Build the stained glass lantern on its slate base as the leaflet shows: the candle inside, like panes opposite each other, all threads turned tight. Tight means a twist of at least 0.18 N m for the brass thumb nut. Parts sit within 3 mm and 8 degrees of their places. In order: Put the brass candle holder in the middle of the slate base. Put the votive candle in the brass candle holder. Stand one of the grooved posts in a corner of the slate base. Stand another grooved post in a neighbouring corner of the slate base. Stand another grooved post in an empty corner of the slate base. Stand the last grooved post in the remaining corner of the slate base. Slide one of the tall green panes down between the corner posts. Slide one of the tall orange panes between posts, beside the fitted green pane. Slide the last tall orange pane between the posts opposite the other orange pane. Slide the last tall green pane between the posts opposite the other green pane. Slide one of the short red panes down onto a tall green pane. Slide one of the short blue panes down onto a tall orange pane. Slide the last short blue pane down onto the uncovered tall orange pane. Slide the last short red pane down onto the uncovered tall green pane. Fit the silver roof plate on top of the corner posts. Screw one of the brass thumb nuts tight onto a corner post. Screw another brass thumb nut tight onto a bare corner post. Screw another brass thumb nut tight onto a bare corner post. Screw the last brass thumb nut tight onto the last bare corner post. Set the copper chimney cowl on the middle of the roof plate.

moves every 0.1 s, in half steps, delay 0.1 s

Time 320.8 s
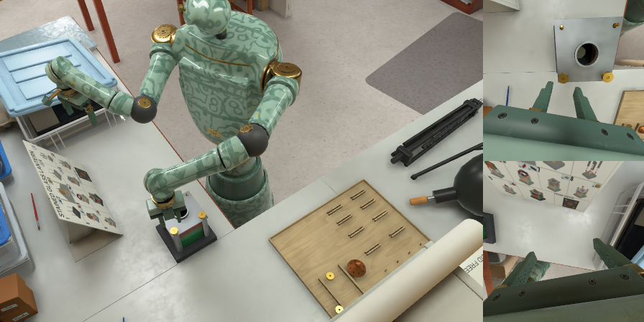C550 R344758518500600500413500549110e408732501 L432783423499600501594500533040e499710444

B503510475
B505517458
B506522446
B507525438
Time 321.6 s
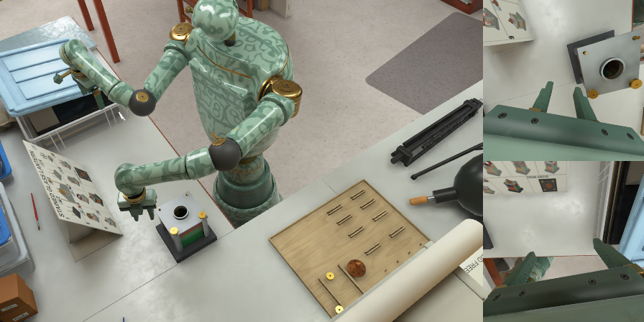C550 R349758546500600500431500572110e406732510 L407784428500600501600500505040e477710430

B502509480
hold
hold
L503500501500498500497 B500500500
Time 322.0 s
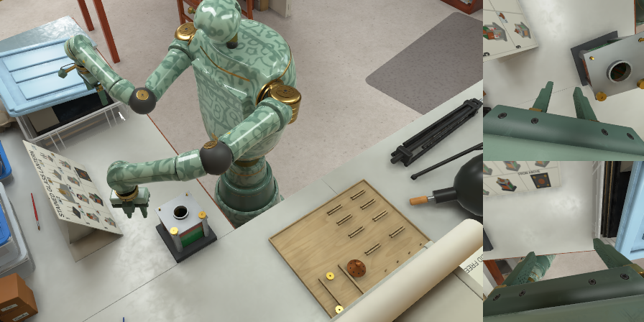C550 R351758549500600500434500575110e406732511 L404784430500600501600500501040e474710428

L519502497500492500497
L543506493500486500500
L575510486500474500500
L602516480500464500500
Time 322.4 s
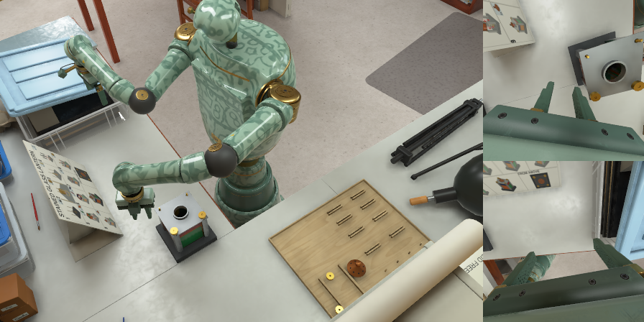C550 R351758549500600500434500575110e406732511 L412785428499600501599501513037e482709423

L619520476500458500500
L628520475502456499500
L630520476502454499500
L631522477501454497500
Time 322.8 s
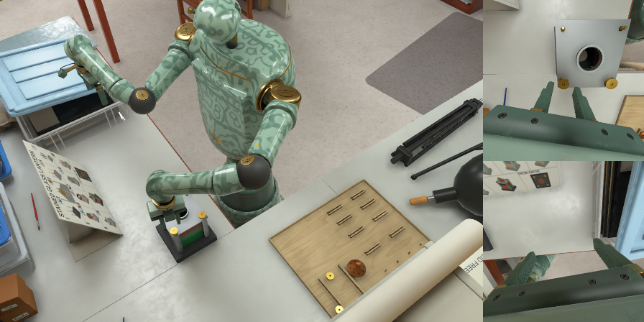C550 R351758549500600500434500575110e406732512 L439789422499600501590501543037e506708412

L631522477501454497500
L632522474501452497500
L632522474501452497500
L632522474501454497500
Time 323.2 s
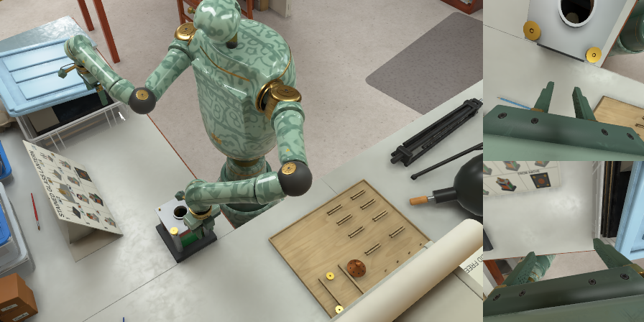C550 R351758549500600500434500575110e406732512 L466794417499600500570501572037e534711411

L629522477501454497500
L629522477499454498500
L632522474499454498500
L632522474499454498500
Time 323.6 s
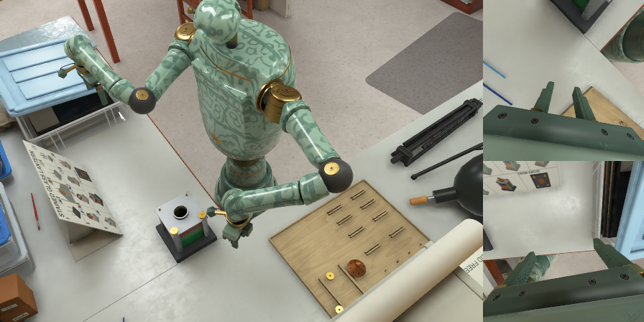C550 R351758549500600500434500575110e406732512 L494799411499600500542501591037e562717419

L630524476501454497500
L630522476501454497500
L632522474501452497500
L632522474499452498500
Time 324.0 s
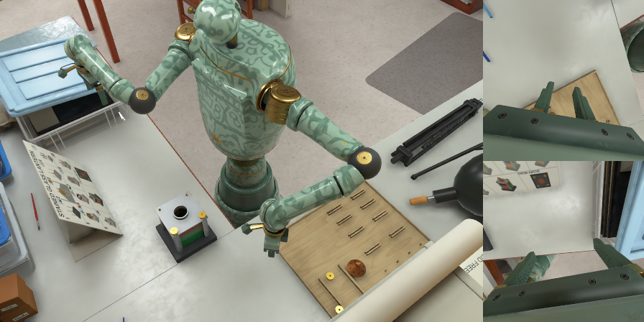C550 R351758549500600500434500575110e406732512 L521803405499600500508500600037e582723436

L634522473499454498500
L632522474499454498500e545514571
L632522474499454498500e535516563
L626526476501456497500e523512545
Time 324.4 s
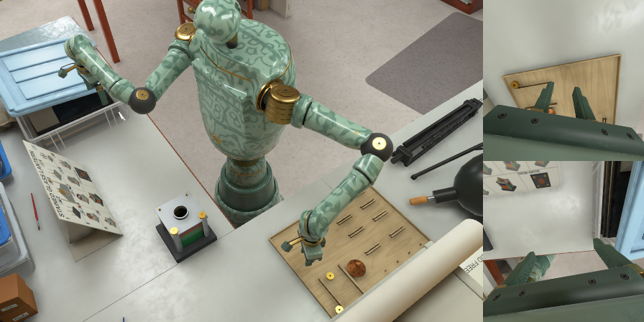C550 R351758549500600500434500575110e406731512 L549808399499600499474500596037e593726452

L602542483501464497500e511514527
L570556487499476498500
L538550492499488498500
L515536497
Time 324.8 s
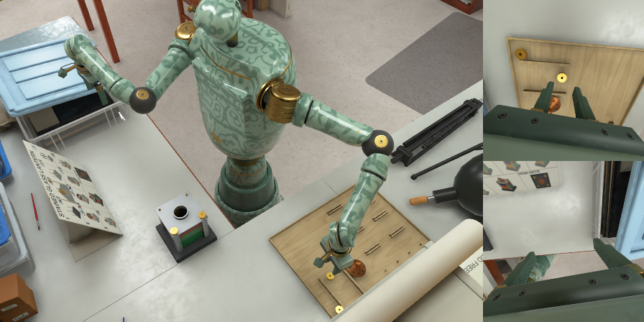C550 R351758549500600500434500575110e406732512 L565818396499600500455500590037e593729454

L502520499
L500510500
hold
L502502499
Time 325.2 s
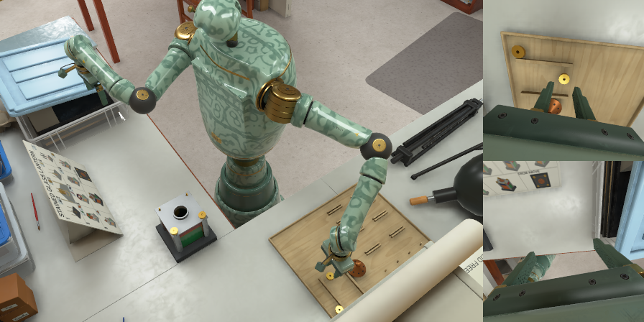C550 R351758549500600500434500575110e406732512 L565822396500600500455500589037e593730453

hold
L500500500
hold
hold
L499514503500496500500
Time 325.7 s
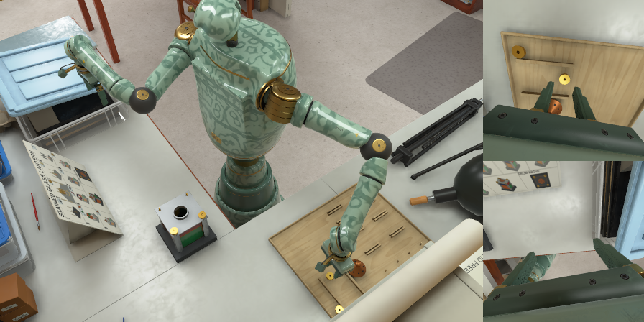C550 R351758549500600500434500575110e406732512 L565822396500600500455500590037e593730453

L499530503498494501500
L498538501498494501500e493522493
L498540501e488506479
L498542501500498500500e472460440
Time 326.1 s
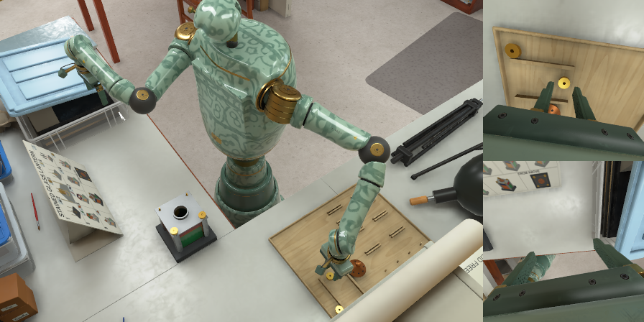C550 R351758549500600500434500575110e406732511 L565830397500600499452500588037e591732450

L499536503500498500500e459442421
L499528503e462460439
L498514501e479486473
L501502502e496496493
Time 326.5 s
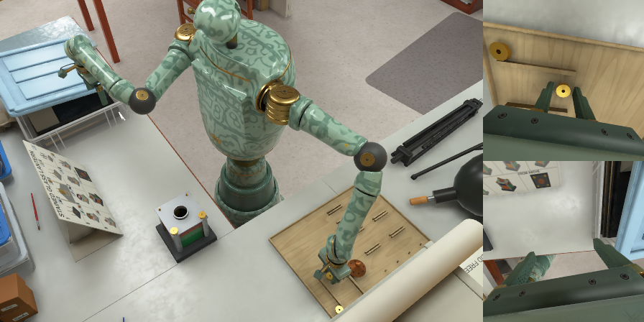C550 R351758549500600500434500575110e406731511 L565836397500600500451500587037e584724438

hold
hold
L500500500500500500463
hold
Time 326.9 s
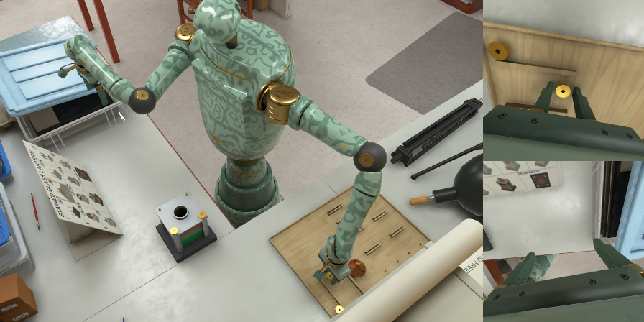C550 R351758549500600500434500575110e406732511 L565836397499600499451500587025e584724438

hold
hold
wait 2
L498478501
L492456503501496502500e520482523
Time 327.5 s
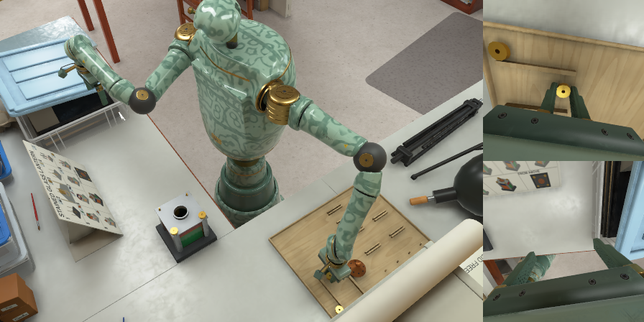C550 R351758549500600500434500575110e406732511 L565834397499600499451500587025e585723439

Re501500502 L469436511501486502500e520470523
L440426521500474500500
L409434529502462499500
L388450534502454499500
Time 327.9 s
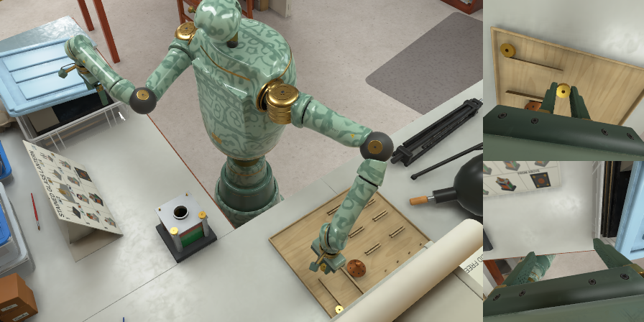C550 R351758549500600500434500575110e406732512 L553820401499600499436500577025e589718444

L379460538502450499500
L374460538500448500500e477512465
L374460538501448502500
L377460539501448502500
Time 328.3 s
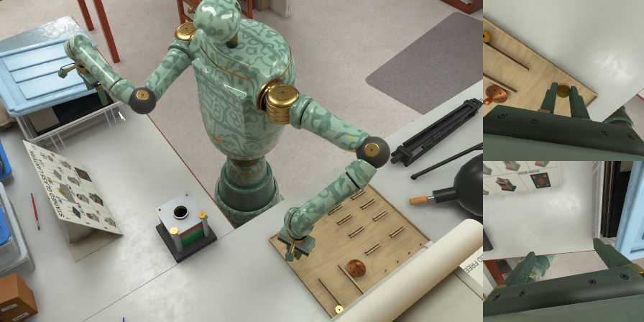C550 R351758549500600500434500575110e406732511 L527811409500600499412500547024e583720437

L378460541500448500500
L377460539500448500500
L377460539501448502500
L379460538501448502500
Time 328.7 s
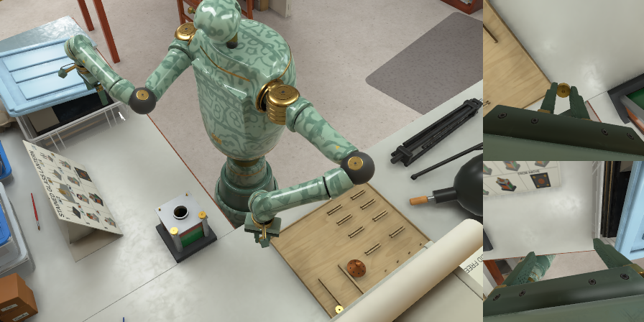C550 R351758549499600500434500575110e406732511 L500803418500600499401500511024e567721423

L379460538500448500500e391492441
L379460538500448500500e382490449
L377460539501448502500e375492461
L378460541501448502500e377492471
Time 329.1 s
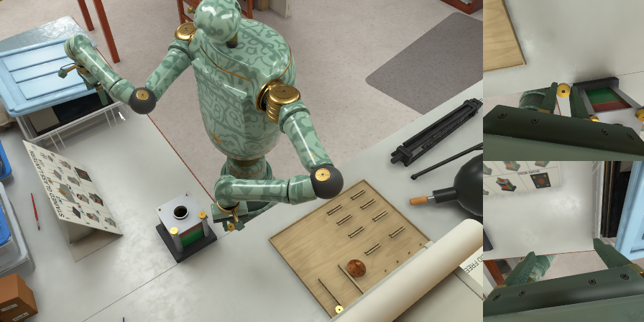C550 R351758549499600500434500575110e406732512 L474794426500600500404500472024e542719412

L379460538501448502500
L379460538501448502500
L378460541498448501500
L378460541498448501500
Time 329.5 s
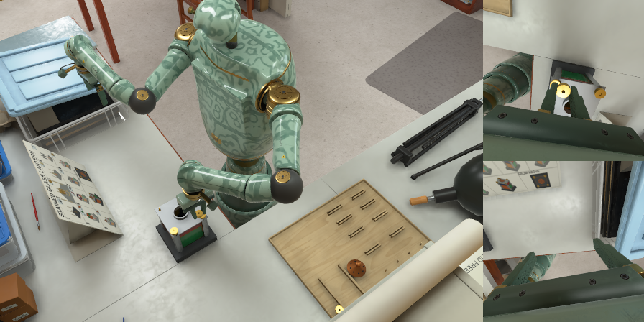C550 R351758549499600500434499575110e406732511 L447786435500600500422500438024e514718410

L377460539499448503500
L383464537501450502500
L399488532501456502500
L425516524499468503500
